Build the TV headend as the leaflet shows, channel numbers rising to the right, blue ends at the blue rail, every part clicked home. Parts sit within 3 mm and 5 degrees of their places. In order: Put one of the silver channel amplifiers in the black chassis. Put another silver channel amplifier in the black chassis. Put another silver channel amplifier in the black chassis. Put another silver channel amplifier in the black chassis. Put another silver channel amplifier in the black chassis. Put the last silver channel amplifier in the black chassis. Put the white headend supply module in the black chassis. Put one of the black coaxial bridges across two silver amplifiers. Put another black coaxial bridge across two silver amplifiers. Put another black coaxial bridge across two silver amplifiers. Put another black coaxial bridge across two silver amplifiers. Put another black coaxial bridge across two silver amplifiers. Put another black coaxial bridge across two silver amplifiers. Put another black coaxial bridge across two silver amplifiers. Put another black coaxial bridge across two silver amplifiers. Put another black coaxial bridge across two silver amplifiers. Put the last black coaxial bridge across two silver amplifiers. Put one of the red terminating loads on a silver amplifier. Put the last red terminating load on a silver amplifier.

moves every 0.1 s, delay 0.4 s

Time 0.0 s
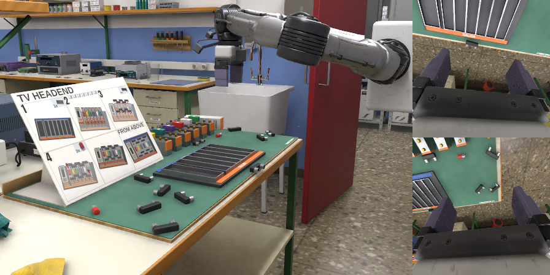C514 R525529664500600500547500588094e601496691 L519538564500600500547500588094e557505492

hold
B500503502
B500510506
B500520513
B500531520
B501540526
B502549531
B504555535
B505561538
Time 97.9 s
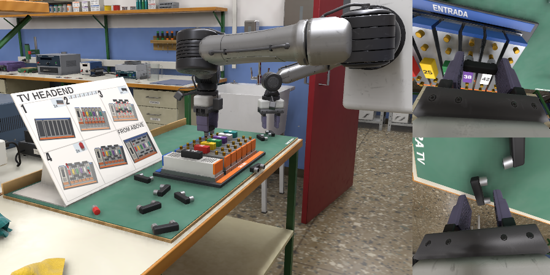C514 R566594654501600499401501490039e642519651 L503577580500600500547500589054e496511501

hold
R500501500 L501502500500501499500
R499503499 L501504500
R499505498 L500506500
R499506497 L500506500
R500507498 L500508500
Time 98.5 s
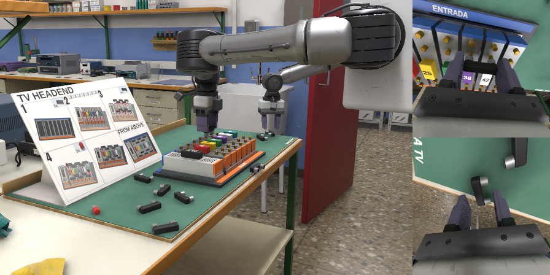C514 R566594654500600500401500489039e643519651 L502577580499600500547500588054e496512501

R500507500 L501511500
R500508500 L501513500
R500508500 L500515500
R501507500 L500516499
R501504501 L500514499
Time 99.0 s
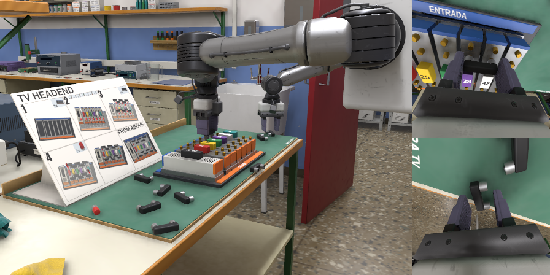C514 R566597654500600500401500489039e642520651 L503580580500600500547500588054e497514501

R501502500 L500507499
L500500500
L500498500
hold
hold
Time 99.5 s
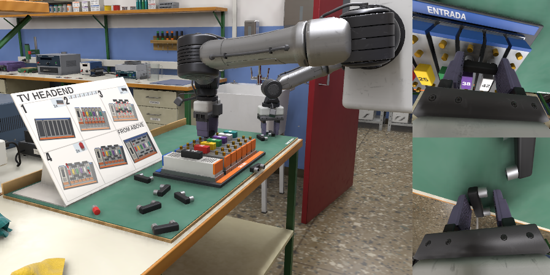C514 R566600654500600500401500489039e641521651 L503581580500600500547500588054e497515501

hold
hold
hold
R500500500500500500476 L500498500500500500521
hold
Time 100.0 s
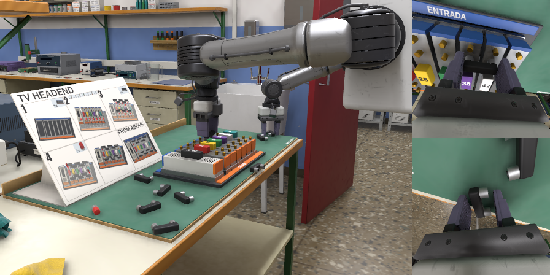C514 R566601654500600500401500489039e641522651 L503581580500600500547500588054e497515501

hold
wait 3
R500501500
hold
R500498500 L500498499
R499494499500501499500 L500494499500501500500
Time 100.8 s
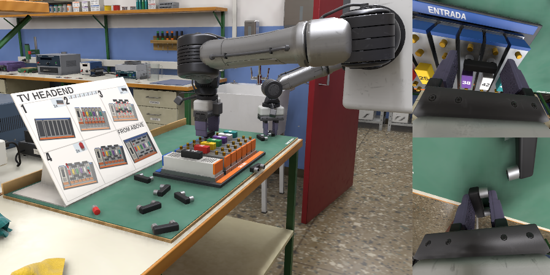C514 R566600654500600500401500489025e641521651 L503581580500600500547500588075e497514501

R495487493500504498500 L501490499502502502500
R489479484499507497500 L502487498505503505500e495487494
R483474475497511495500 L503486495507504508500e492483487
R477473467496514493500 L505487493508505509500
R474475463496516492500 L506489492509506510500
R472475461496516493500 L507488492510507510500
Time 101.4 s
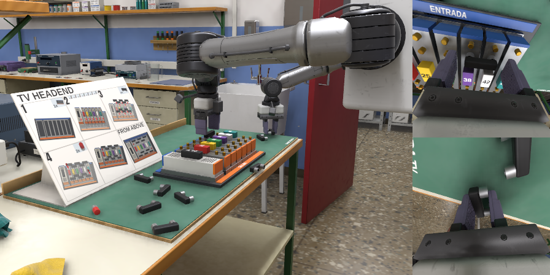C514 R565598652501600500400501492025e640521651 L503578580499600501549499587075e496513500

R472476461496516493500e464497498 L507489492510507510500
R472476460496516493500 L508488492510506510500
R471477460496516492500 L508487491510506510500
R471479460496516492500 L508488490510506510500
R471478460496516493500 L508488491510506511500e496491489
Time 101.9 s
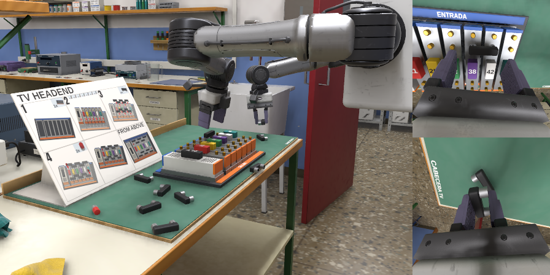C514 R555585637511599493402512514025e627520651 L505572577484598515556496583075e492505493

R471478459496517493500 L509488491510506511500
R471480460496516493500 L509488492510507510500
R471481459496516493500 L508489492510507510500
R472482457496516493500 L507488492510506510500
R472484457497516493500e463496482 L508488493510506510500
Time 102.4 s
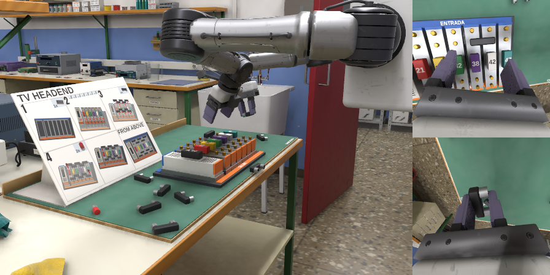C514 R538571613521596480414528543025e606519647 L510565572468587538568493573075e489501485

R473489456497516493500 L508489494510506510500e497500491
R475494455496516493500 L507489495510506510500e498501493
R481499460496513494500 L505491498510506510500e498504494
R488502472498509496500 L503495502509506510500e499507498
R494504484499505498500 L499501508507505508500
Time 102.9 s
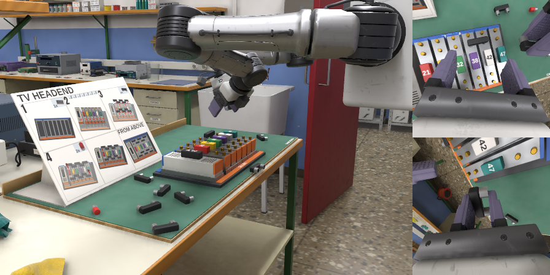C514 R523561590526591467435542564025e586519638 L515558567458571557577495563075e487501479

R498502494 L495506514504503504500
L492508515502501502500
L493507512
L496505507
hold
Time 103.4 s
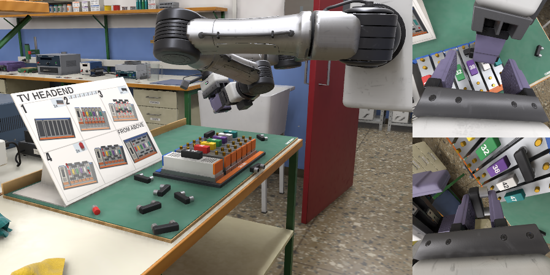C514 R515560572527587458454550573025e575520630 L517555568454552572584500554075e487503477

hold
hold
L500500500500500500469
hold
hold
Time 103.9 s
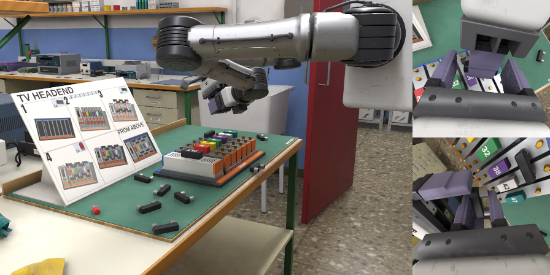C514 R514561572527587458454550573025e575521630 L514558573454550573585500553075e487506479

hold
hold
hold
hold
hold
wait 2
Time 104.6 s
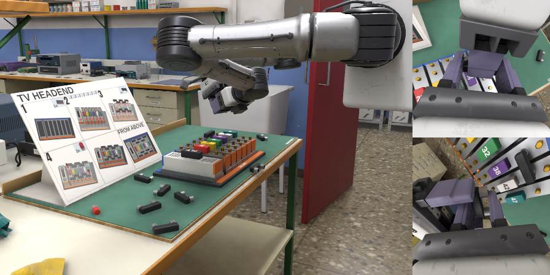C514 R514561572527587458454550573025e575521630 L514558573454550573585500553054e487506479

R500500500500500500514
hold
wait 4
R499498501 L500500500
R498494503 L500502499
R496487507 L501504499
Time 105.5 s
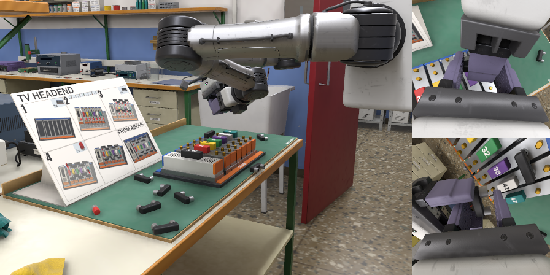C514 R514561572527587458454550573039e575521630 L514558573454550573585500553054e487506479

R495479511 L501507498499499498500e501502502
R497479516500498501500 L500508500497498496500e501498504
R502486521501494503500 L498506503494496494500
R510497526502490504500 L496504506491495492500
R517505530503486506500 L495503507490494490500
R520511532503484507500 L495502508490494490500
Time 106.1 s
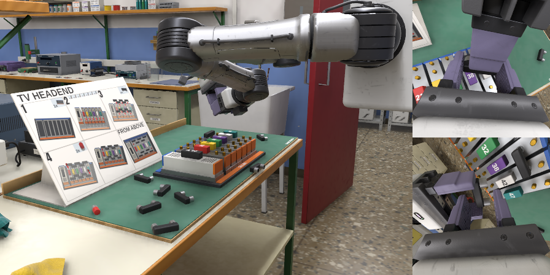C514 R513555575527587458454550573039e574518630 L514560572454551573584499554054e487507479

R522515532503483507500 L494503510490494490500
R523517530503483506500 L493503511491493490500
R523519529503484506500e514503509 L493504512491493489500e506491515
R522520529503484507500e528502514 L492505512490494489500e506492516
R523521529503484508500e531503514 L492505512490494490500
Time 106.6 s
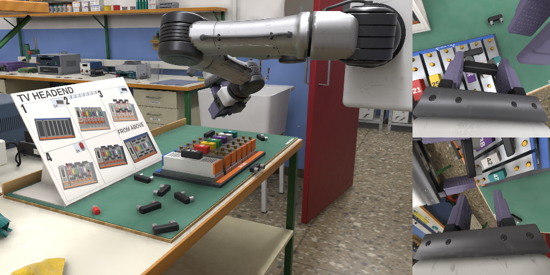C514 R517553587526590465438544566039e582516636 L512562575456566561579496561054e489503484

R523521529503483507500 L493505512490494490500
R522521527503483507500 L493505512490494490500
R522521527503484507500 L492507512490494490500
R522522527503484507500 L493508512491493490500
R522523528503484507500 L495509511491493490500
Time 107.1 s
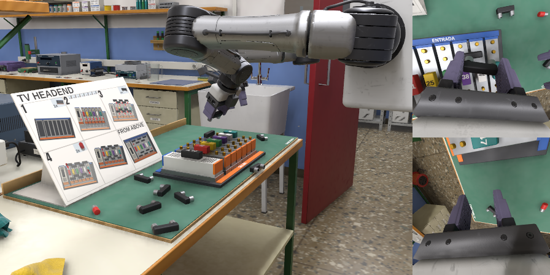C514 R530564605523595479415530542039e597518644 L508565581466584541569493572054e491500492

R522523527503483507500 L494510510490494490500
R522523527503483507500 L494511510490494490500
R521523526503484507500 L496512508490494490500
R520524525503484507500 L498513506491494491500
R519525523503485506500 L499514503492495492500
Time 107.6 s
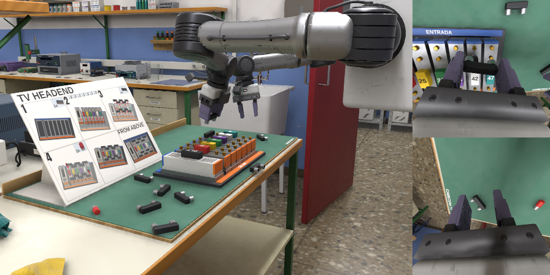C514 R542576620515598490402516515039e613521649 L504568588480595522559494581054e496503501

R515522517503487505500e519499501 L499512501494496494500
R509516511502491504500 L499508501
R504509506501495503500 L499505501499499499500
hold
hold
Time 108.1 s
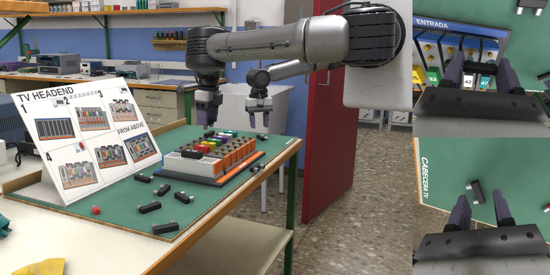C514 R552588633505600497401505487039e629522651 L502574591495600505550498587054e502511510

hold
hold
hold
R500502500 L501502500
R499503500 L501504500
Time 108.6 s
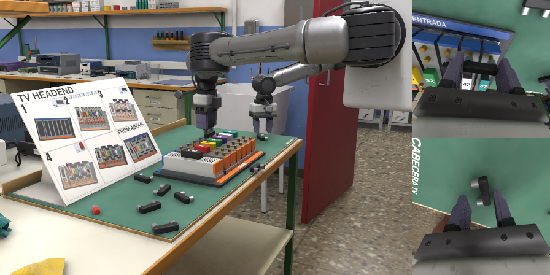C514 R556594638500600500403500476039e632522651 L502578592500600500547500588054e504513512

R499505499 L501506500
R499506499 L500507500
R499507499 L500509500
R500507499 L500511500
R501508500 L500512500e502504502
R501508500 L500516499
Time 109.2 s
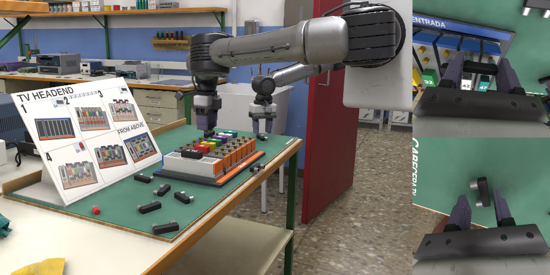C514 R556595637500600500403500476039e632523651 L502579592499600500547500588054e504514512

R501507500 L500516499
R501504500 L500514499
R501502500 L500507499
L500500500
R501500500 L500498500
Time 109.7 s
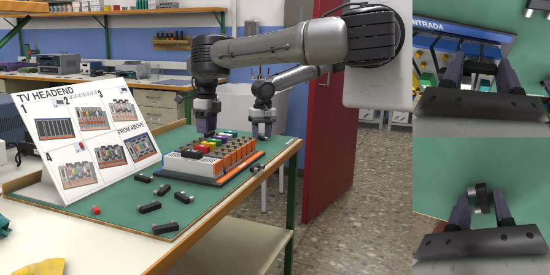C514 R555599637500600500403500476039e631524650 L502582592500600500547500588054e505515513

hold
hold
hold
hold
hold
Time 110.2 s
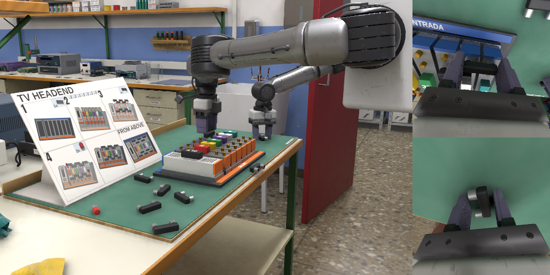C514 R555601637500600500403500476039e631525650 L502582592500600500547500588054e504515512

R500500500500500500476 L500498500500500500521
hold
hold
hold
hold
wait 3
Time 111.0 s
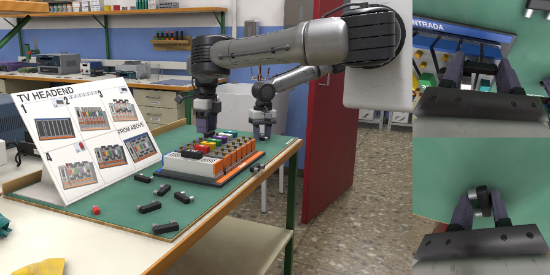C514 R555600637500600500403500476028e631525650 L502581592500600500547500588057e504515512

R499498500 L500498499
R499494499500499500500 L500494499500501500500
R496488495498497502500 L501490498502503501500
R492481490496494504500 L501487496504507502500
R488477483494491506500 L502486493506511503500
R484477477492488507500 L502487491507513503500
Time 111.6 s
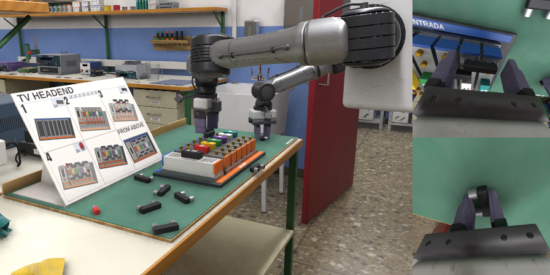C514 R555600637500600500403500476025e631525650 L502581592500600500547500588075e504515512

R481478473491486508500 L503489490508515503500e486489480
R479479472491486509500 L503490489508515503500
R479480472491487509500 L503490489508515503500
R480481471491486509500 L503490488508515504500
R480481471492486509500 L503489488508515504500
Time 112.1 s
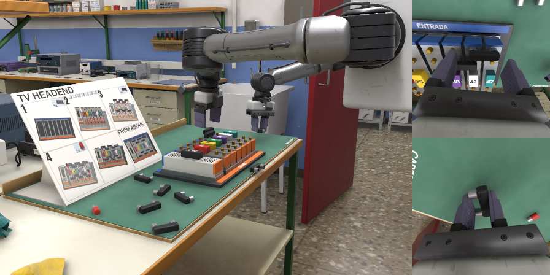C514 R551590630493599491407490464025e631523651 L503574589496600509560495580075e499510505

R479481472491487509500 L503489489508515503500
R479482472491487508500e484501499 L503489489508516503500
R480482471491486508500 L504489488508516504500e491494477
R480482470491486509500 L504489488508515504500e492493477
R481482471491486509500 L503488488509515503500
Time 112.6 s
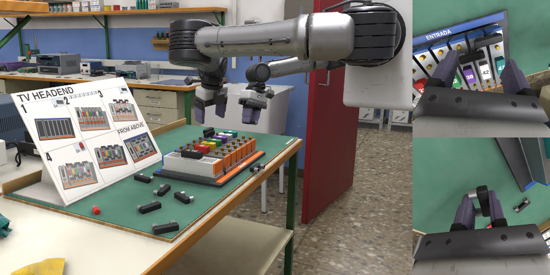C514 R540579615481594472423468445025e626523650 L505569583494597525580490559075e492506493

R481483471491486509500 L504490488508515503500
R480484470491487509500 L504490488508515504500
R480484470492487509500 L505490489508515503500
R480485469492486509500 L505490489508515503500
R480488467491487508500e474509489 L505490489508515504500
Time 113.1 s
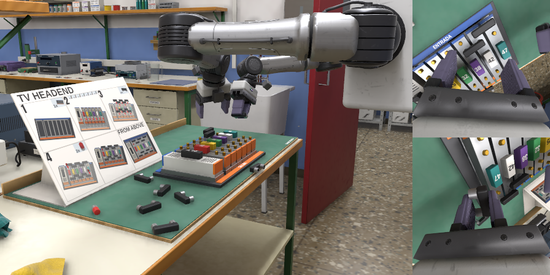C514 R529570599477584451445448435025e617524649 L507562577497591541594489531075e488504480

R481492465491487508500e473510487 L505491489509515504500
R484496470493489507500 L506493490508515503500
R489499478495493505500 L507497493507514503500
R495500487498496503500 L507503499506512502500
L507510506504508501500
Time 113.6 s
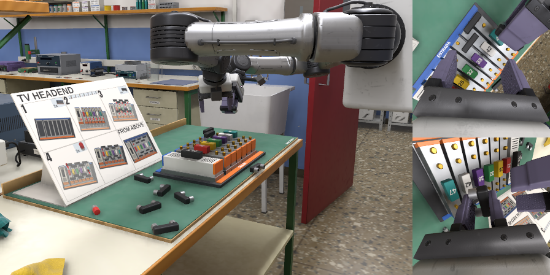C514 R519562582480571433472430434025e604529644 L509557570504584554600493502075e485504468

R500500500500500500500 L505513509502504501500
L503511509
L501507505
L500503502
Le500497502
